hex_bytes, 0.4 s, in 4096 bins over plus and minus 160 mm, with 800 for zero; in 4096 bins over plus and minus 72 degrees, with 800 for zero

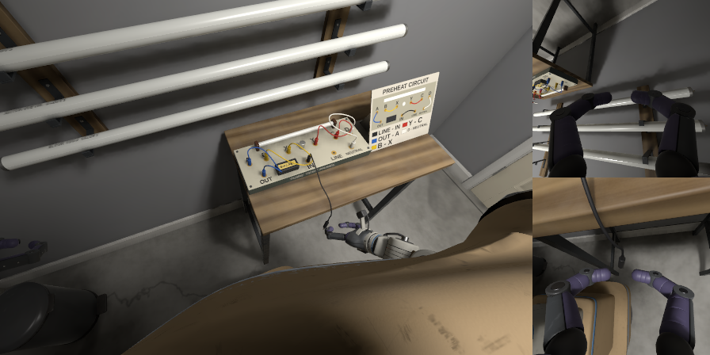R 229 748 255, -42 73 54, 90 26 34, 27, tips 0 -22 130, 0 22 131. L -442 431 117, 5 77 64, -100 0 7, 25, tips 0 21 130, 0 -20 131. Base. Head -21 59. Camera 1442, 0 86 51, 100 0 0

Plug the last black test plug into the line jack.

7F080290682D81B831C8C800800800800800800800800800800800800CD5800800800800800800800800800800800
